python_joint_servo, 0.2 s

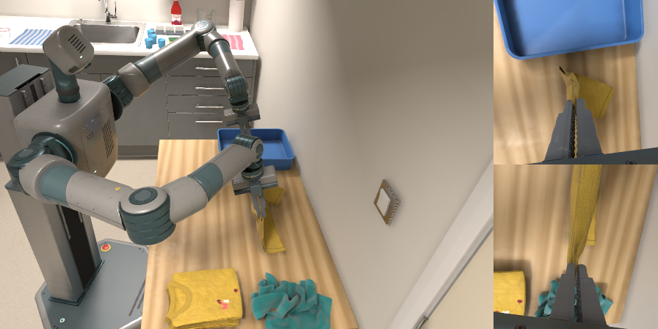R joints 104 27 -96 94 -90 80 -39, 689 -92 988, 24 7 -97, 93 27 25, 4. L joints 124 47 -121 117 -87 74 -8, 591 277 987, 24 7 -97, 93 27 25, 4. Torso joints 632. Base. Camera 704 -914 1798, -7 79 -61, 98 16 8
right.servo_j([1.808, 0.474, -1.674, 1.641, -1.563, 1.397, -0.680])
right.gripper.move(0.004)
left.servo_j([2.168, 0.816, -2.106, 2.041, -1.511, 1.288, -0.141])
left.gripper.move(0.004)
torso.move(0.632)
base.move(0.000, 0.000, 0.000)

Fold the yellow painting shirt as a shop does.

right.servo_j([1.790, 0.497, -1.698, 1.702, -1.541, 1.404, -0.649])
right.gripper.move(0.003)
left.servo_j([2.136, 0.824, -2.113, 2.092, -1.496, 1.276, -0.103])
left.gripper.move(0.003)
